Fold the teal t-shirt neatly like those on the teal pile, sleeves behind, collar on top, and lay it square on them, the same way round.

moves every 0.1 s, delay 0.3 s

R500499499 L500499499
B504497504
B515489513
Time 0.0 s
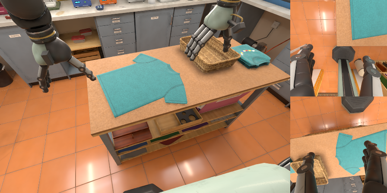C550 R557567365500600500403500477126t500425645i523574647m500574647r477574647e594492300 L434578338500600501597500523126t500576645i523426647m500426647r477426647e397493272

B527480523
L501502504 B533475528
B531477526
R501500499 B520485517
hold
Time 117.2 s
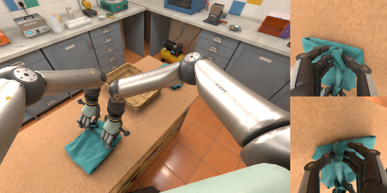C550 R456668322478592468447461424026t500477645i523532646m500521647r477520647e537565335 L423668345478592468553539576025t500521645i523466646m500478647r477480647e423558309

R502499501502500498500 L502500501502500499500
R503499502502500499500 L502499501502500498500
R503499503502500499500 L502498502502500498500
R503499503502500499500 L503499502502500499500
R503499502502500499500 L504499502502500499500
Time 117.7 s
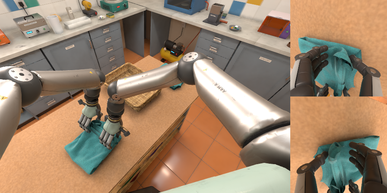C550 R457668323480594471446465423055t500463645i523536647m500536647r477536647e536565334 L424668346480594471554535577056t500537645i523464646m500464647r477465647e421558308

R503499502502500499500 L503499502502500499500
R503499503503500498500 L503499502503500498500
R503499503503500498500 L503499502503500498500
R502499502503500498500 L502499502503500498500
R503499502503500498500 L503499502503500498500
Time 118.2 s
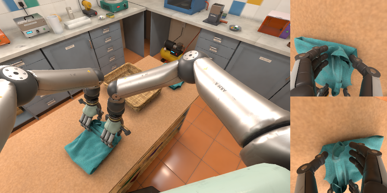C550 R458668325482595475446469422055t500463645i523536647m500536647r477536647e536563335 L426668348482595475555531578056t500538645i523464646m500464647r477465647e419557308

R503499502503500498500 L503499502503500498500
R503499503503500498500 L503499502503500498500
R503499503503500498500 L503499502503500498500
R503499503503500498500 L503499502503500498500e494506498
R503500502503500498500 L502499502503500498500e494505498
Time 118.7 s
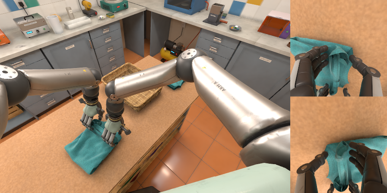C550 R459668327486597480445476420055t500463645i523536647m500536647r477536647e534562334 L427668350486597480556524579056t500538645i523464646m500464647r477465647e415556307

R502500502503500498500 L502499501503500498500
R502499501503500498500 L502498501503500498500
R503499501503500498500 L502499501503500498500
R502499500503500499500 L502499501502500498500
R501499500502500499500 L502499500502500499500
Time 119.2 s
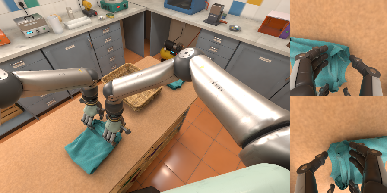C550 R461669329490598485444482419055t500463645i523536647m500536647r477536647e532561334 L428669351490598485557518581056t500538645i523464646m500464647r477465647e411556305

R501499500
hold
hold
hold
hold
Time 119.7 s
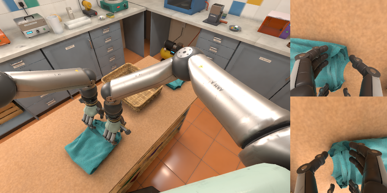C550 R461669329492599488443486419055t500463645i523536647m500536647r477536647e531560334 L429669352492599489557514581056t500538645i523464646m500464647r477465647e408556304

R501502499 L500501499
R501504499 L500504499
R501506499 L501507498
R501508499 L501507499
R501509499 L500507499
R501508499 L500507499
R502506499 L501507499
R502505499 L501506499
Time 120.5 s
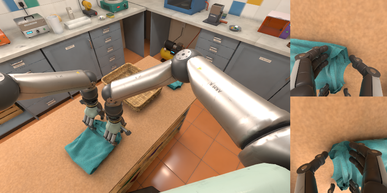C550 R461672329492599488443486419055t500463645i523536647m500536647r477536647e530562333 L429672352492599488557514581056t500538645i523464646m500464647r477465647e409558305

hold
hold
R501503500
Lt500502501
hold
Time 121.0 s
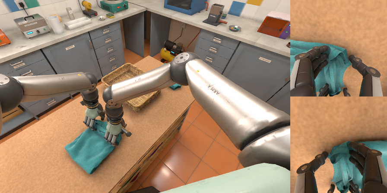C550 R461674330492599489444486419055t500463645i523536647m500536647r477536647e530564334 L429674353492599489557513581055t500536645i523464646m500464647r477464647e409560305

Lt500503501
Rt500498501
Rt500501501i500499500m500498500r500499500 Lt500500501i500501501m500502500r500502500
R501503498t500504501i500495500m500495500r500495500 L500503497t500496500i500505501m500505500r500505500
R500503497498500501500t500505500 L499503496498500501500t500495500
R499503496t500505500i500495500m500495500r500495500 L498503495497500501500i500505500m500505500r500505500
R499503495498500502500i500495500m500495500r500495500 L498503494497500502500i500506500m500505500r500505500e506508501
R498503494497500502500i500495500m500494500r500495500 L497503494i500506500m500505500r500505500e504510501
R498503494i500495500m500494500r500495500 L497504493497500502500i500506500m500506500r500506500e506509500
